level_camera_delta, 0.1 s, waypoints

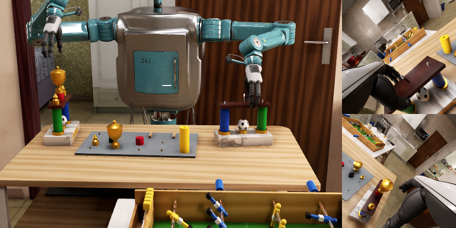R -451 300 1930, 0 100 0, -18 0 -98, 96, tips 15 -12 123, 21 106 124, 4 106 125. L 289 465 1773, -3 100 -8, -11 7 99, 49, tips 16 -15 124, 24 -79 125, 6 -79 125. Base. Camera 617, 0 27 96, 100 1 0

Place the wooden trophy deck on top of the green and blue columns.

R500500500 L500501500500500500505t500502500i500497500m500497500 B500501500
